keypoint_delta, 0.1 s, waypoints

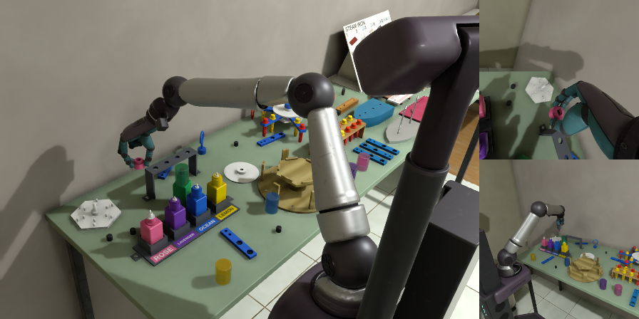R -238 715 1024, 1 100 0, -100 1 -1, 22, tips 14 25 124, 24 61 126, 5 63 125, -10 42 57, -22 41 52. Base. Camera 880, 3 56 83, 100 -5 0

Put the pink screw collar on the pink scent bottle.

R526488444478501516519500480t502518496i498490497m500492497r501500500l500500499 B500500500
